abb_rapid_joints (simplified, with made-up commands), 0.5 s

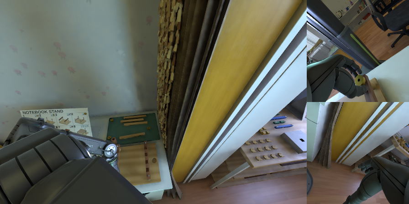R joints -24 38 -34 85 -10 -16 43, 222 -260 733, -9 -3 -100, 95 29 -10, 81, tips 13 -10 103, 18 89 104, 3 90 105, -11 90 102, -24 88 86. L joints -14 68 -48 101 -91 53 57, 130 315 840, 0 0 -100, 64 76 0, 27, tips 11 -19 104, 19 -58 105, 4 -58 104, -9 -35 47, -18 -35 43. Torso joints 923. Base. Head 35 45. Camera 117 48 1596, 58 41 -70, 58 -81 0
T_ROB_R: MoveAbsJ [-24.4,38.3,-33.5,85.5,-10.3,-16.4,43.0], v10, fine, tool0;
T_ROB_R: g_MoveTo 80.6;
T_ROB_R: Set_thumb [12.5,-10.4,103.3];
T_ROB_R: Set_index [17.7,89.0,104.3];
T_ROB_R: Set_middle [3.3,89.6,105.3];
T_ROB_R: Set_ring [-10.5,89.9,102.2];
T_ROB_R: Set_little [-23.6,87.9,85.7];
T_ROB_L: MoveAbsJ [-13.7,68.1,-47.8,101.1,-90.8,52.8,57.3], v10, fine, tool0;
T_ROB_L: g_MoveTo 26.8;
T_ROB_L: Set_thumb [11.0,-18.5,104.2];
T_ROB_L: Set_index [19.4,-58.3,104.6];
T_ROB_L: Set_middle [4.4,-57.6,104.3];
T_ROB_L: Set_ring [-8.6,-35.5,47.2];
T_ROB_L: Set_little [-18.3,-34.6,43.1];
Set_torso [923.0];
Set_base [0.0,0.0,0.0];
Set_head [35.5,44.6];

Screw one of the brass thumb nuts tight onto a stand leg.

T_ROB_R: MoveAbsJ [-24.4,38.4,-33.5,85.5,-10.4,-16.4,43.0], v10, fine, tool0;
T_ROB_L: MoveAbsJ [-43.1,69.8,-29.2,102.7,-47.8,14.9,57.5], v300, fine, tool0;
T_ROB_L: g_MoveTo 31.9;
T_ROB_L: Set_thumb [11.8,-16.4,104.2];
T_ROB_L: Set_index [19.4,-61.4,105.6];
T_ROB_L: Set_middle [5.4,-61.4,105.3];
T_ROB_L: Set_ring [-8.5,-34.0,52.7];
T_ROB_L: Set_little [-17.3,-33.3,50.0];
Set_base [0.0,-0.2,0.0];
Set_head [35.3,44.6];
